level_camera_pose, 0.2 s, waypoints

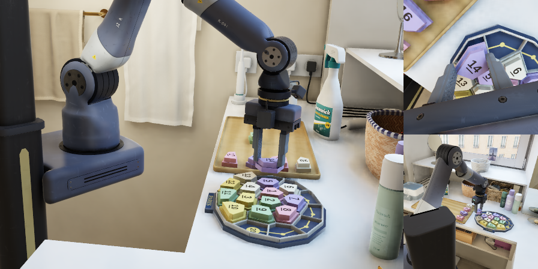R 160 348 984, 1 100 0, 86 -1 -52, 45. Base. Camera 414, 1 29 96, 100 -4 0
R540587496501600500586499448045 B500500500

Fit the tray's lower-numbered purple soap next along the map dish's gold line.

R540589496501600500586499448041
